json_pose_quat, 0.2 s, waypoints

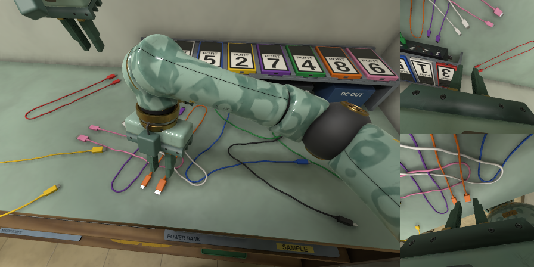R 382 106 876, -25 6 -97, -25 -97 0, 26. L 582 282 1033, 26 0 -97, 0 100 0, 21. Base. Head 6 52. Camera 203 8 1230, 62 6 -78, 10 -100 0
{"right": {"position": [0.382, 0.106, 0.876], "rotation": [0.015, -0.984, 0.126, 0.128], "gripper": 0.026}, "left": {"position": [0.582, 0.282, 1.033], "rotation": [0.130, 0.002, 0.992, 0.000], "gripper": 0.021}, "base": [0.000, 0.000, 0.000], "head": [0.098, 0.900]}

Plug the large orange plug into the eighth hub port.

{"right": {"position": [0.371, 0.110, 0.839], "rotation": [0.016, -0.982, 0.135, 0.128]}, "left": {"rotation": [0.129, -0.003, 0.992, 0.001]}, "head": [0.101, 0.901]}
